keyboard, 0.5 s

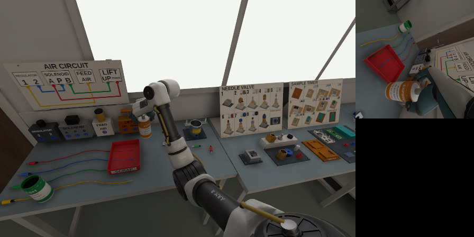R -144 430 530, -8 90 43, -98 0 -19, 49, tips 15 14 124, 24 79 125, 6 78 125, -10 43 56, -22 42 51. Base. Head -33 35. Camera 624, 2 62 79, 100 -3 0

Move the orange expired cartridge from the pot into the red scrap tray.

> a73 f41 s31 q11 x14
